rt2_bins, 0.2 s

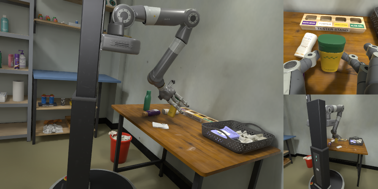R 502 130 869, 70 27 -66, 34 -94 -2, 53, tips 0 -40 176, 30 95 176, 0 36 177, -30 94 176. Base. Camera -46 -1096 1162, 23 95 -19, 97 -21 13

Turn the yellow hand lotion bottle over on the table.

0 116 133 128 138 100 126 191 128 128 128 128 128 128 128 128 128 128 128 128 128 128 128
